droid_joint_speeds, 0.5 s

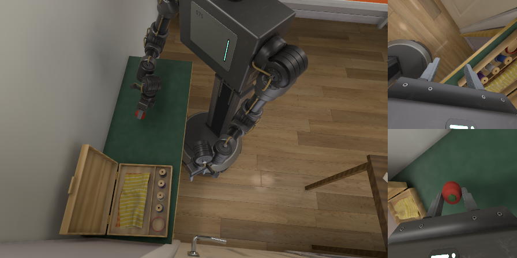R joints 4 24 -37 118 -34 -87 133, 407 -177 110, 45 -5 -89, -75 -55 -35, 43. L joints -2 -6 11 114 -47 -103 113, 404 257 109, 19 11 -98, 97 -18 16, 60. Torso joints 907. Base. Camera 602 410 1155, -30 -29 -91, -75 66 3

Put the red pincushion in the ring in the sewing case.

[0.00, 0.00, -0.01, 0.00, 0.00, 0.00, 0.01, 0.65, -0.01, 0.00, 0.01, 0.01, 0.00, 0.00, -0.01, 0.46, 0.000, 0.064, 0.007, 0.430]
